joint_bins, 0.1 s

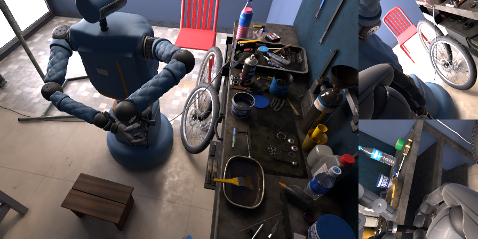R joints 84 -5 -92 71 -84 8 -92, 505 311 85, -42 90 4, 81 40 -44, 0, tips 17 36 107, 24 52 109, 6 45 63, -14 43 56. L joints 131 38 -123 80 135 -111 -143, 506 307 139, 0 1 -100, 100 2 0, 13, tips 17 -32 124, 25 -62 124, 6 -61 124, -13 -40 67. Torso joints 213. Camera 1057 563 876, -63 -13 -76, -20 98 0

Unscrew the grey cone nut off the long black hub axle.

128 128 128 128 128 128 128 0 128 128 128 128 128 128 128 128 128 128 128 128 128 139 130 129 138 142 161 0 129 122 126 128 131 128 128 131 127 128 128 126 128
